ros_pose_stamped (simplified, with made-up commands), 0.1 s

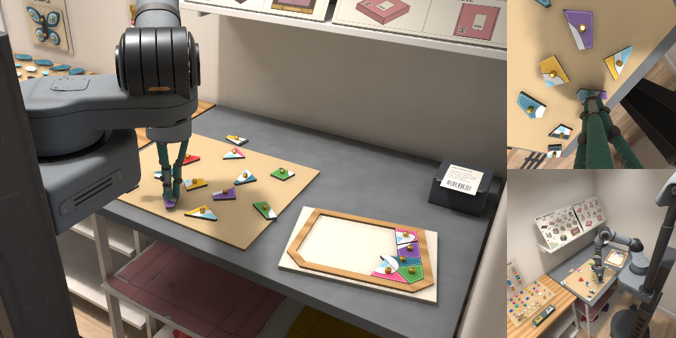R 373 73 39, -11 -3 -99, -16 -99 5, 11. Base. Camera -350 -589 666, 74 45 -50, 52 -85 1
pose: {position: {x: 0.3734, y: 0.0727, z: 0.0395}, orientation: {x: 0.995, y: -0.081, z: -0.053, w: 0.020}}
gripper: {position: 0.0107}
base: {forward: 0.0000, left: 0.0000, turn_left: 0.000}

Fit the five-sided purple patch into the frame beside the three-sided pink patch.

pose: {position: {x: 0.3736, y: 0.0621, z: 0.0634}, orientation: {x: 0.994, y: -0.090, z: -0.053, w: 0.020}}
gripper: {position: 0.0000}
